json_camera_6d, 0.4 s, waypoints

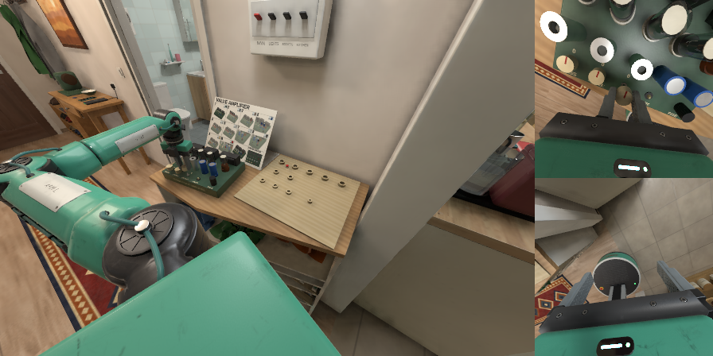R 508 193 259, 0 77 64, 62 51 -60, 110. L -361 -50 779, 0 76 65, 99 11 -13, 27. Base. Head 52 40. Camera 565, 0 -77 -64
{"right": {"position": [0.508, 0.193, 0.259], "rotation": [0.787, -0.396, 0.473, 0.617, 0.505, -0.604], "gripper": 0.110}, "left": {"position": [-0.361, -0.050, 0.779], "rotation": [0.171, -0.637, 0.751, 0.985, 0.107, -0.133], "gripper": 0.027}, "base": [0.000, 0.000, 0.000], "head": [0.906, 0.697]}

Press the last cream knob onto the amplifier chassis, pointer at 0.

{"right": {"position": [0.508, 0.194, 0.259], "rotation": [0.787, -0.396, 0.473, 0.617, 0.505, -0.604], "gripper": 0.110}, "left": {"position": [-0.360, -0.038, 0.789], "rotation": [0.287, -0.620, 0.730, 0.958, 0.182, -0.223], "gripper": 0.000}, "base": [0.000, 0.000, 0.000], "head": [0.906, 0.697]}
